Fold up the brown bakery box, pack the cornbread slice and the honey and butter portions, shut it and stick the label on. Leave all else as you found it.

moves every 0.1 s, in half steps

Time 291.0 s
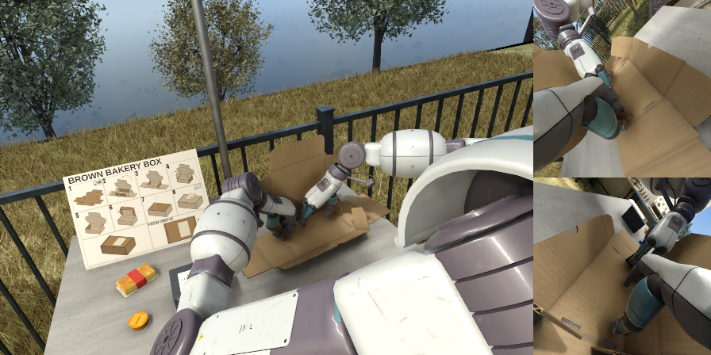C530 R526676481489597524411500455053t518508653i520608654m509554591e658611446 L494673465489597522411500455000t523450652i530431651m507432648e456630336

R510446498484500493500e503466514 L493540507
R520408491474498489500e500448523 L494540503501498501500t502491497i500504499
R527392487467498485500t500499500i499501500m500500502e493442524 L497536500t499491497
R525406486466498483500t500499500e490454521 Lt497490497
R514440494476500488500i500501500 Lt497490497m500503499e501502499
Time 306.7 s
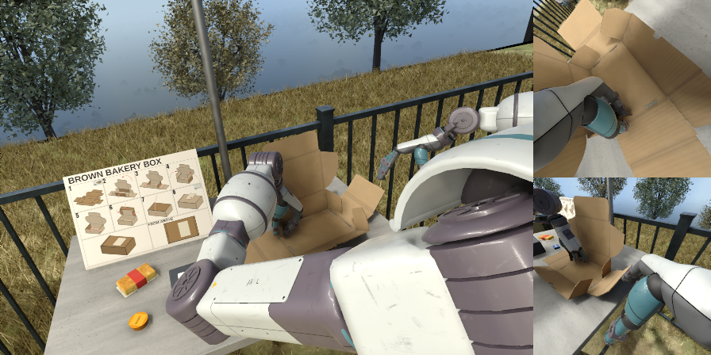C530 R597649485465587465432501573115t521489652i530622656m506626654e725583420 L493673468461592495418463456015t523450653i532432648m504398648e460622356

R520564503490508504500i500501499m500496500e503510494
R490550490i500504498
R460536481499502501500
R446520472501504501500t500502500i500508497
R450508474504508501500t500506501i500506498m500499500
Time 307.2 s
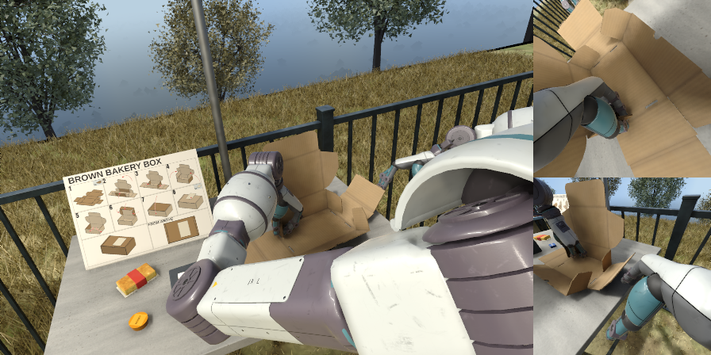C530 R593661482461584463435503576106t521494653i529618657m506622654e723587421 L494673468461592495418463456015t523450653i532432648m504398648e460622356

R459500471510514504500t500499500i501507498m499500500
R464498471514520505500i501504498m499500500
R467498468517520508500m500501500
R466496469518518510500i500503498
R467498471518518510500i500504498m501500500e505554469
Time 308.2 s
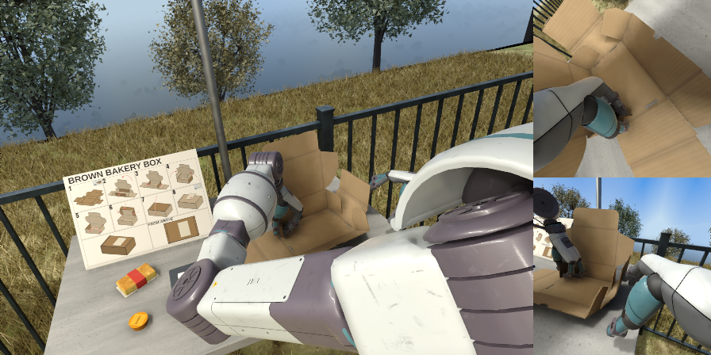C530 R575659469444583507462467586100t522501654i529622656m506620654e724610408 L494673468461592495418463456015t523450653i532432648m504398648e461622356

R470508473525530494500t500492499i501503498m500502500
R471510475523532491500i501503497m500504500e447600465
R473512476520532488500
R474512480515536490500i501500499
R474512483511538491500 L501512499497500506500
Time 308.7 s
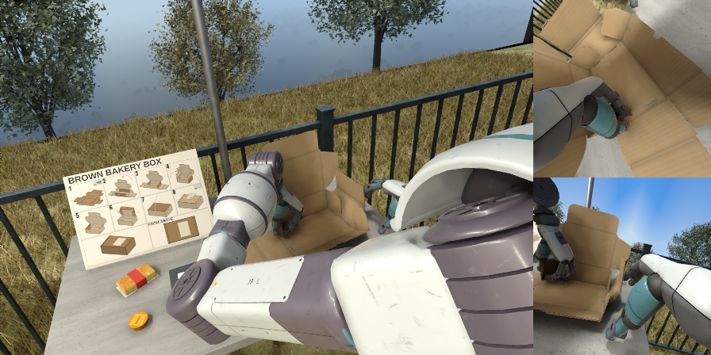C530 R568660464455582536483453586109t522494654i529624653m506622654e711635399 L494673468461592495418463456015t523450653i532432648m504398648e460622356

R474514486508538491500i501498501 L501516496503500503500
R473514488507538490500e402582474 L499520493510500498500
R473510496501532490500i501497501e408564488 L498526490513500496500
R475506509496524490500i501496501e418544504 L498528490515500493500
R475500529484510493500i501496501e439518525 L498532490514500491500
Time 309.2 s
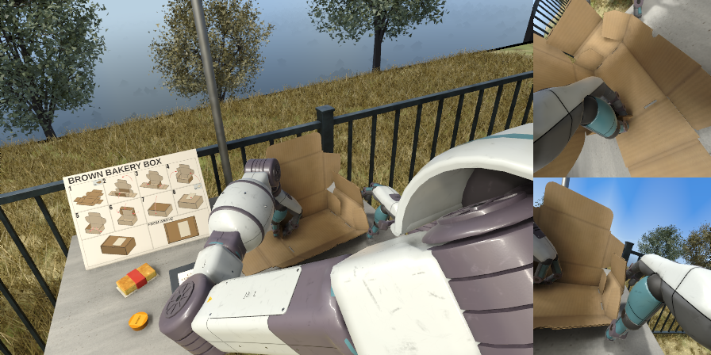C530 R563662462472582550506450586109t522494653i530623654m506622654e689652393 L493674467466594506417473452014t523450653i532433647m503398648e458625348

R472492546477500495500i501497501e454496544 L498534490514502491500m503505504
R470486554473496493500t500501500e453486557 L499532493508502494500m505508504
R467486551474498492500e444488557 L500530494t502483494i498514492m506508503
R458488546479508493500e423500548 Lm505508503
R454492542486518495500t502503501i500501501 Lm503502503
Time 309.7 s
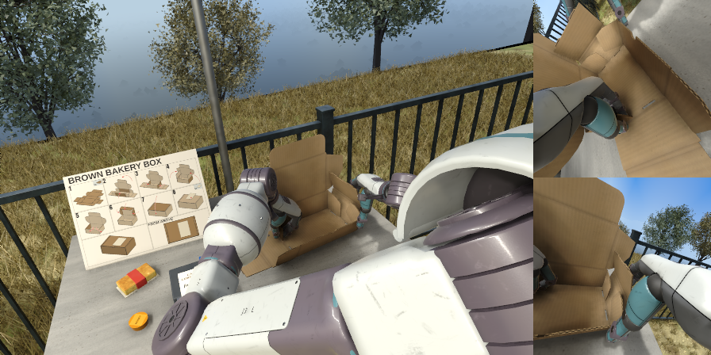C530 R556659472476591533506467594109t519492653i530620655m506622654e676651405 L494675467470594514416481450010t522451653i531434647m508407650e457627342

R462496527491516494500 Lm500494503
Rt504504501
Rt505504501
Rt506504501
Rt506504501i500500499 L497530497
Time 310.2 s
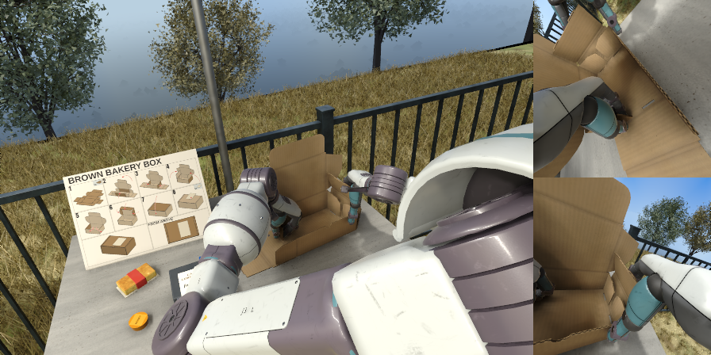C530 R552658475481593531511471595110t519492653i530622655m506622654e666653407 L494675466470594514416481450009t521450653i531434647m508408650e457627342

Rt506504501 L497538497
Rt506504501 L497546497
R490500504506494497500t507504501 L497550497
R482496510513484493500 Lt505483494m496487501
R476496510514476489500 Lm494486502
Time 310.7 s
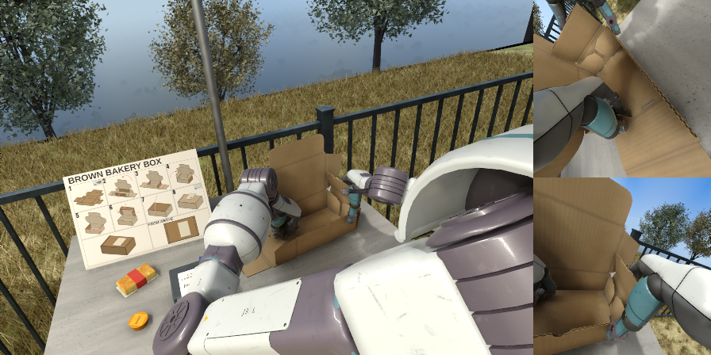C530 R551657475481592534506466594108t521494653i529623654m506622654e667651408 L494675466470594514416481449009t521450653i531434647m507409649e457627342

R475498509511472486500i501499500 Lt507483494m493484503
R475500506507478482500t505503501 Lm494484502
R477502506504484476500e486480534 Lt508484495i499514492m497484502
R480504503503492480500e483486526 Lt509484495m502483502
R489504506t503504501
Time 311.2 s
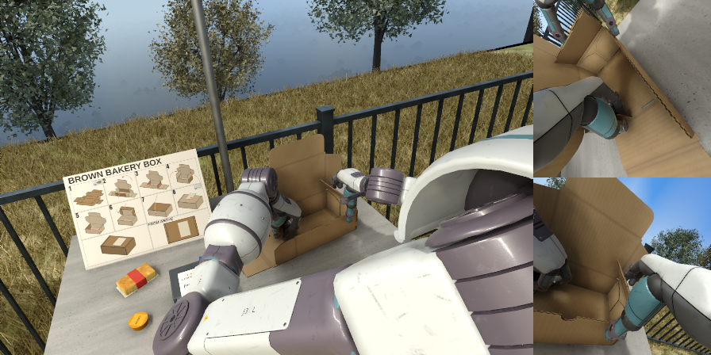C530 R547656476490592538485461591109t523493653i529622654m506622654e667647415 L494675467469594514416480449013t522450653i532434647m501399649e457628342

Rt502504501
hold
Ri501500501
R492506509497490497500t501504501 L497550494
R486508511493478493500
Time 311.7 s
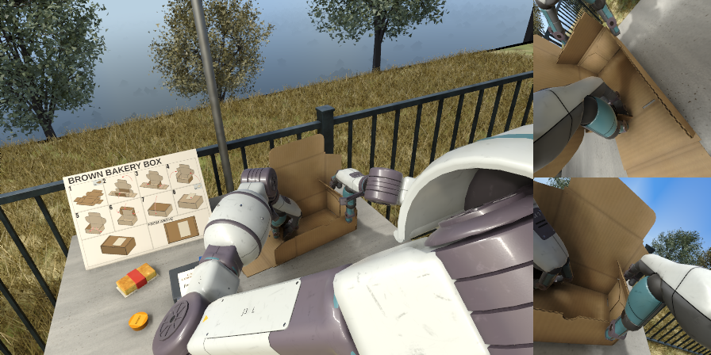C530 R547656476491592538484461591109t523493653i530622655m506622654e667646415 L493675467469594515416481449014t522450653i533434647m503398649e457628342

R485510513489470492500
R483512512487468493500t500505501
R485514510487468493500i501500500
R486514509484468493500
R489516509483468492500t498506501e522462529
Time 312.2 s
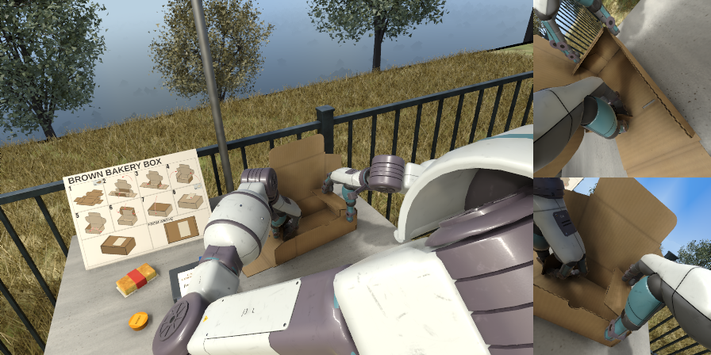C530 R544657476489595528459470586110t524493653i529623655m506622654e672640421 L493675467469594515416481449014t522450653i533434647m503397649e457628342

R490518510483470492500i502499500e519460532
R493520510482470490500t497506501e513464530
R496522510482470490500t496506501e510468527
R496518510487478493500i499500500
Rt495505501m500499501
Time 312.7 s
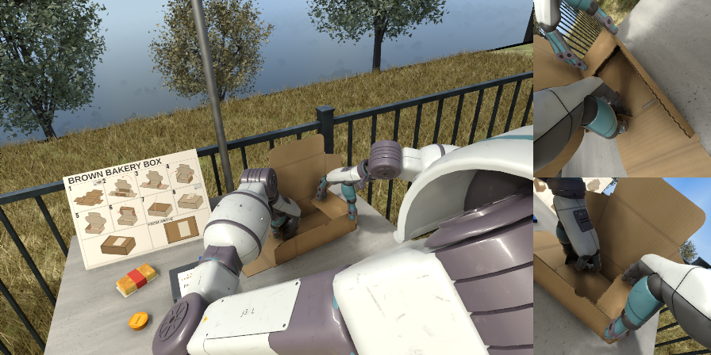C530 R542660476491599512437485576108t524494654i531622655m506623654e675632427 L493675467469594515416481449014t522450653i533434647m503397649e457628342

hold
R500512508t494504501
R501512507497498497500m500498501
R511512500496490496500
R524512490494482494500t498502500i500499500m500498500
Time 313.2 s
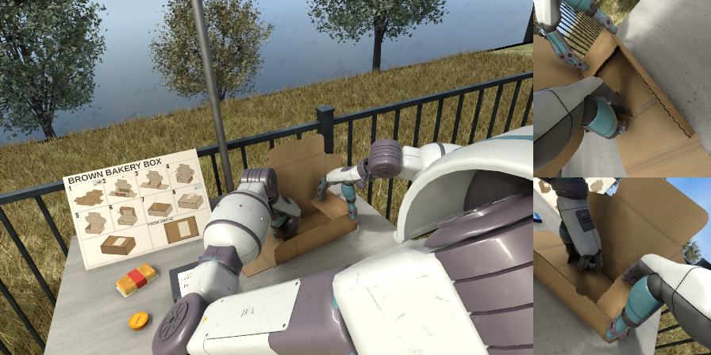C530 R543660475492599510434487574108t521495654i530622655m506624655e676631428 L493675467469594515416481449014t522450653i533434647m503397649e457628342

R530514493493472496500t500506501i500495501m500496500
R525512500494464497500t501512502i500491502m500493500
R521512510496460499500t500515502i499490502
R520512514499458499500t499510501i500495500
R517512520499458499500t499503500i500499500
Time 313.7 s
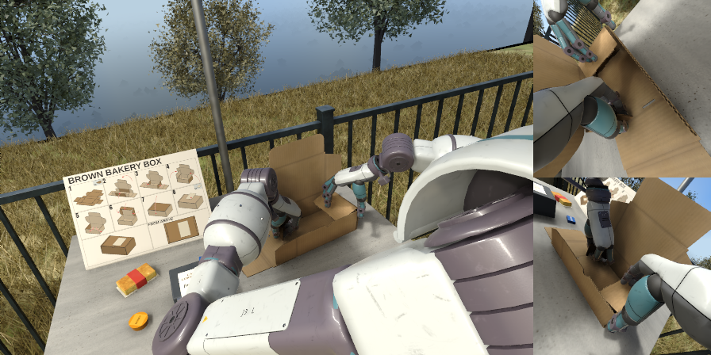C530 R549661474491599507415489552089t523506656i530612657m506620654e686623429 L493675467469594515416481449014t522450653i533434647m503397649e457628342

R513510524496460499500t499497499i500503499m500498500
R512512528496460499500t496496498i500504499
R509512528497458497500t498494499i500506499m500501500
R507512527497460497500t499489498i500508499m500504500
R506510528497460497500m500505500
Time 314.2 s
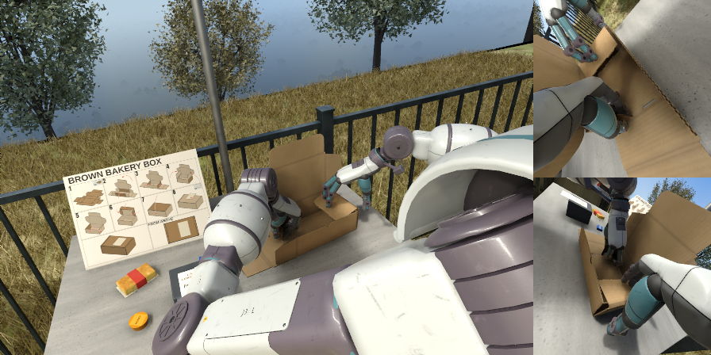C530 R552661478490599504403490522097t522501654i530617655m506619654e687615434 L493675467469594515416481449014t522450653i533434647m503397648e457628342

R502510530497460497500
R498510531497460497500
R496510533497460497500
R496510533497460497500m499500501
R495508531500460497500e449488526
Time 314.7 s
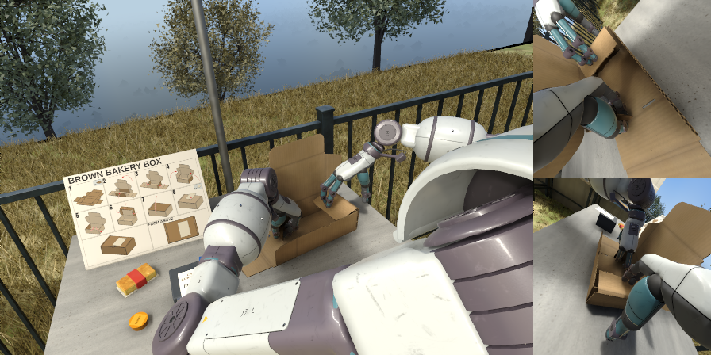C530 R552661484491600499402490484110t521494653i530622655m506624654e679613439 L493675467469594515416481449014t522450653i533434647m503397648e457628342

R492508531500460497500m499499501
R489508531500460494500m500498501
R488510527500462494500m500497500
R490508521500474494500
hold
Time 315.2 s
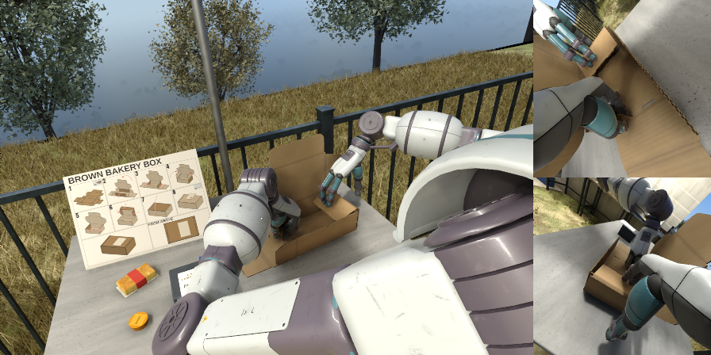C530 R551661490492600497412492453109t521493653i530622655m505623655e665611444 L493675467469594515416481449014t522450653i533434647m503397649e457628342

R499506507500498497500
Rm501498500
hold
R497508506t501505500
Rt503517501
Rt504532503
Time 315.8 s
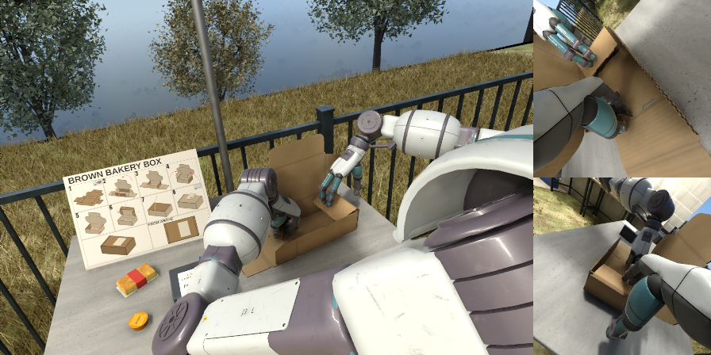C530 R551661490493600497412493452104t522499654i530623655m506623654e665611444 L493675467469594515416481449014t522450653i533434647m503397649e457628342

Rt503529502
Rt503530499
Rt504530496
Rt504529494
Rt504528493
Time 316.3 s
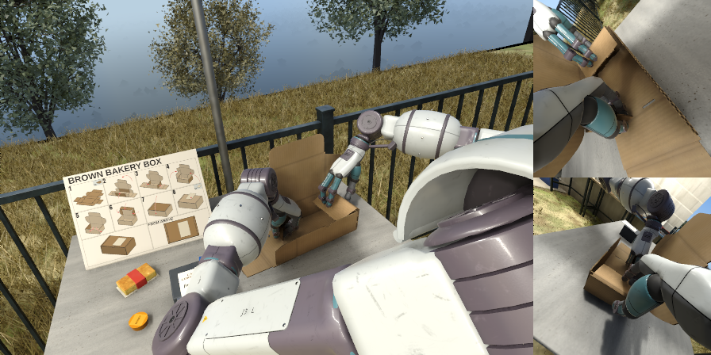C530 R551661490493600497412493452056t528546652i530623655m506623654e665611444 L493675467469594515416481449014t522450653i533434647m503397649e457628342

Rt503519494
hold
Rt501511495
Rt499511495
Rt498511495
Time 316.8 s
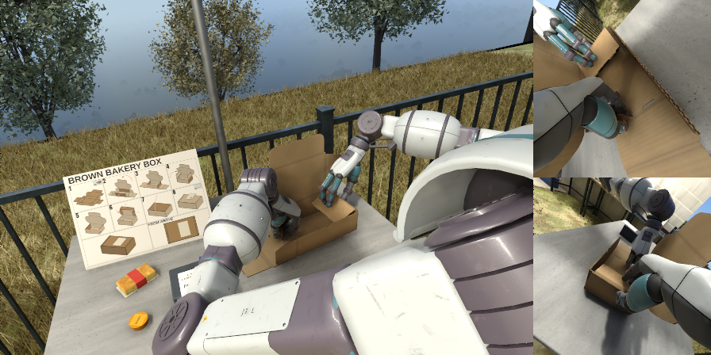C530 R551662490493600497412493452039t530564647i530623655m506623654e665611444 L493675467469594515416481449014t522450653i533434647m503397648e457628342

Rt497508495
Rt496505496
R496508504501500496500t496502497i500498500
R496518504504502490500
R496528504507504482500
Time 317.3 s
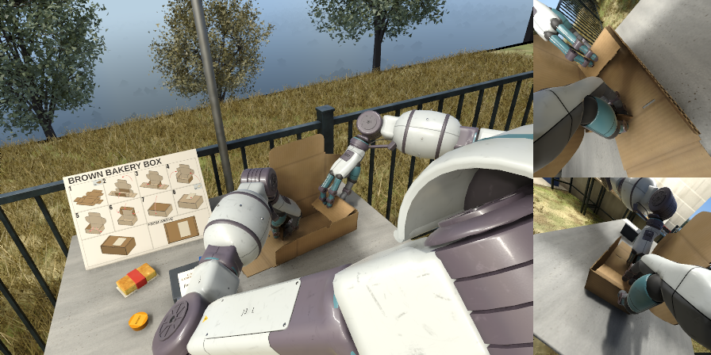C530 R551662490496600499412496452037t526566645i530623654m506622654e664610444 L493675467469594515416481449014t522450653i533434647m503397648e457628342

R496536504510504479500
R496536501508504480500t499500501
Rt501503500
Rt502505499
Rt503508496
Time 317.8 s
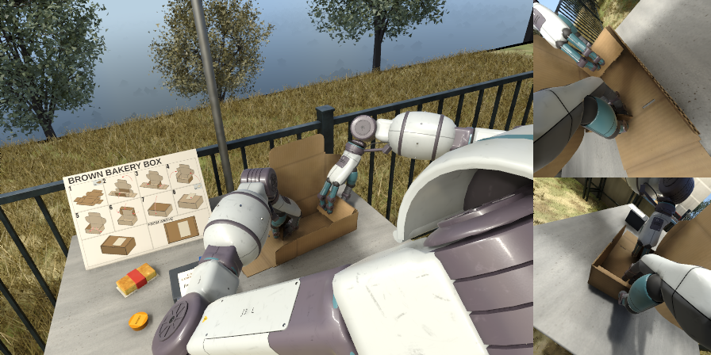C530 R551666490506600504411507455036t524566645i530622654m506622654e662609446 L493675467469594515416481449014t522450653i533434647m503397649e457628342

R497512506500500497500t503510494
Rt503508495
R496510504
hold
Rt505517488i500491501m499486500
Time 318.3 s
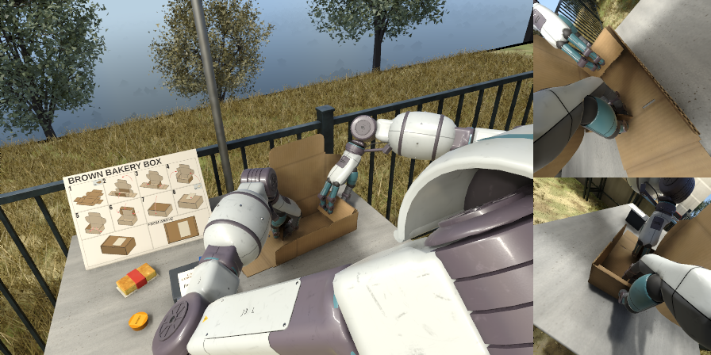C530 R552666490507600504411508455034t525569644i530623654m507622654e662609446 L493675467469594515416481449014t522450653i533434647m503397648e457628342

Rt506519487i500487502m499483500
hold
Rt504517488i500492501m500489500
Ri500494501m500491500
Rm500492500
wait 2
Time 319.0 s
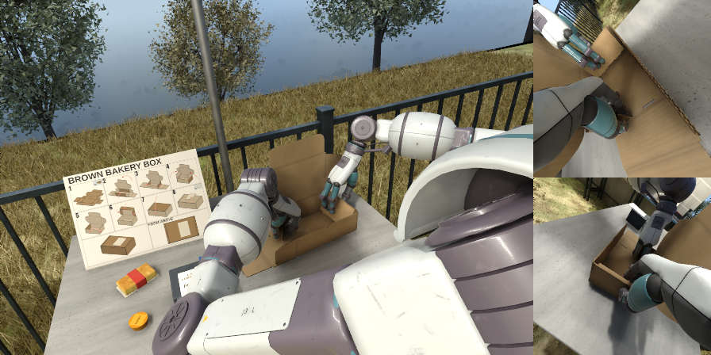C530 R552667491507600504411508454025t527571642i531617655m506616655e662609446 L493675467469594515416481449014t522450653i533434647m503397648e457628342

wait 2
R497506503497502503500
R503506506494502509500
R507506507493502513500
R509506508493500513500 Lt504484495m502503503
R510508510493500513500 Lm504508503
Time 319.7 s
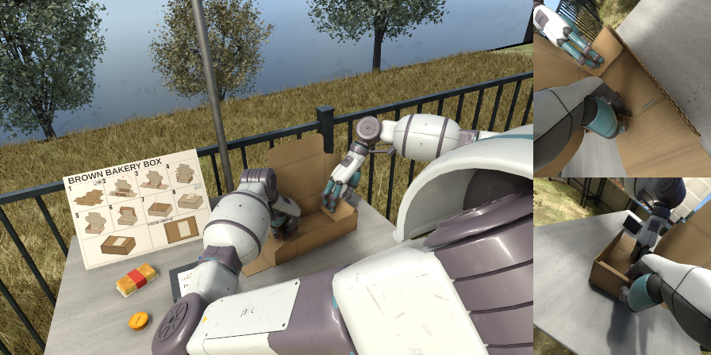C530 R553667491499600500411499454022t527575639i530618655m506617655e665612444 L493675467470594515416481449014t522451653i533434647m503398648e457628341

R510506510493502513500 Lm505508503
R509504508t503510492e516500496 Lm506508503
Rt503508494i500492501m500489500 Lm504505503
Li497514492m502499503
Rt503506495
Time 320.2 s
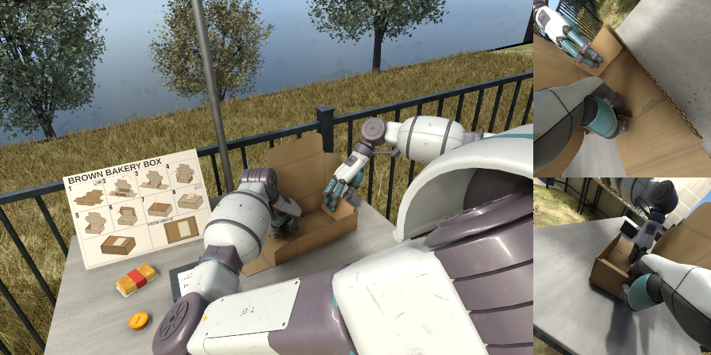C530 R554668491493600497411492455019t527579637i531619655m507618655e667612443 L494675467470594515416481449009t522452653i532435646m509409650e457628342

Rt504510491i499495500m499492500
Rt507519480i499488501m499483499
hold
hold
Rt504515485i500487501
